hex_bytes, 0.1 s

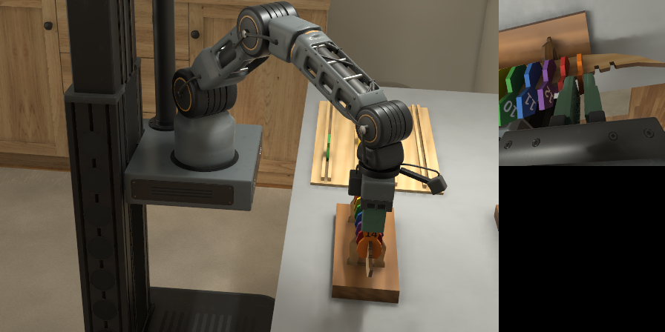R 231 732 1217, 0 100 0, -13 0 -99, 10. Base. Camera 888, 1 46 89, 100 -2 0

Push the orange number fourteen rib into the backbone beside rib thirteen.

800800800800800800FFF800800800
